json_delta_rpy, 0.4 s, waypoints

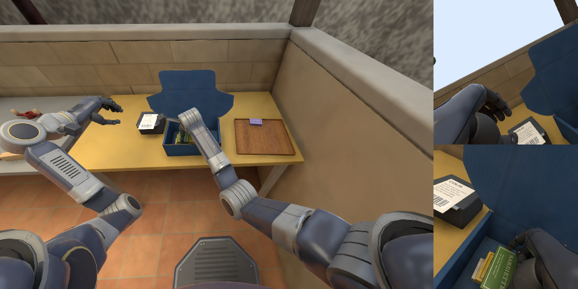R 610 144 55, 0 28 -96, 100 1 0, 51, tips 17 2 125, 15 92 126, 6 45 63, -10 43 56, -22 42 50. L 554 352 232, 52 -31 -80, -81 11 -57, 27, tips 15 -26 125, 21 -67 126, 4 -68 125, -12 -68 122, -28 -70 109. Base. Head -2 50. Camera 110 -1 582, 63 -3 -77, -4 -100 0

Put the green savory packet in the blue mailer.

{"right": {"position": {"x": 0.0, "y": -0.2, "z": 0.3}, "grip": 0.57, "thumb": {"thumb_x": -0.3, "thumb_y": -3.4, "thumb_z": 0.0}, "index": {"index_x": -0.2, "index_y": 3.1, "index_z": -0.1}, "middle": {"middle_x": 0.0, "middle_y": -0.2, "middle_z": 0.1}, "ring": {"ring_x": -0.3, "ring_y": -0.6, "ring_z": -0.2}, "little": {"little_x": 0.7, "little_y": -0.8, "little_z": 0.8}}, "left": {"position": {"x": 0.0, "y": -0.6, "z": 0.2}, "rotation": {"roll": -0.4, "pitch": 0.0, "yaw": 0.0}, "grip": 0.27, "thumb": {"thumb_x": 0.1, "thumb_y": 0.0, "thumb_z": 0.0}, "index": {"index_x": 0.0, "index_y": 0.1, "index_z": -0.2}, "middle": {"middle_x": 0.0, "middle_y": 0.4, "middle_z": 0.2}, "ring": {"ring_x": 0.0, "ring_y": 0.1, "ring_z": 0.0}, "little": {"little_x": 0.1, "little_y": -0.7, "little_z": 0.0}}, "head": {"pan": -0.1, "tilt": 0.0}}
